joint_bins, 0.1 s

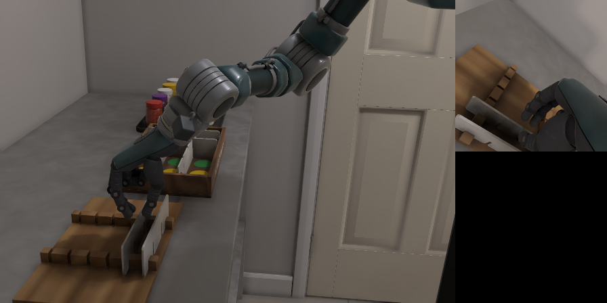R joints 30 13 -66 93 -2 -78 66, 487 81 78, 1 0 -100, 100 3 1, 12, tips 15 33 124, 23 60 125, 6 60 125, -10 40 66, -21 39 59. Torso joints 872. Base. Camera 283 761 446, 9 -93 -36, -99 -10 3

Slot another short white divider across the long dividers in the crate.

127 128 127 124 126 132 129 31 128 128 128 128 128 128 128 128 128 128 128 128 128 128 128 128 128 128 128
